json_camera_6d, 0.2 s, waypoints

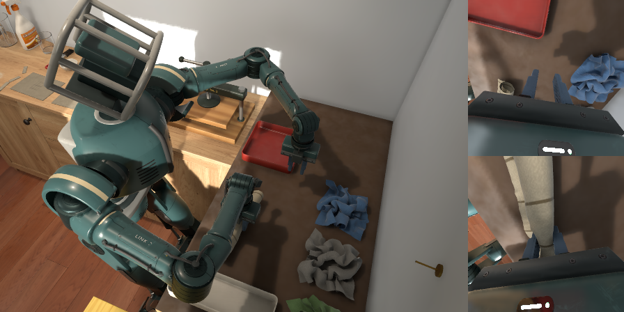R 18 218 1113, -1 66 75, 92 30 -25, 24. L 208 42 1174, 0 66 75, 93 28 -25, 30. Base. Camera 1017, 1 -66 -75
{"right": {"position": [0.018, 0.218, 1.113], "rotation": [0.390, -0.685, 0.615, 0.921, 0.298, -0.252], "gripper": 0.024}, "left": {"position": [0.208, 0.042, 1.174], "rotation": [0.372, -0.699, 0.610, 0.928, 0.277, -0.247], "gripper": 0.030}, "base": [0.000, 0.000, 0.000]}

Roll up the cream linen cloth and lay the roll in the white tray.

{"right": {"position": [0.018, 0.211, 1.100], "rotation": [0.390, -0.685, 0.616, 0.921, 0.297, -0.253], "gripper": 0.015}, "left": {"position": [0.208, 0.042, 1.174], "rotation": [0.372, -0.699, 0.610, 0.928, 0.277, -0.247], "gripper": 0.030}, "base": [0.000, 0.000, 0.000]}
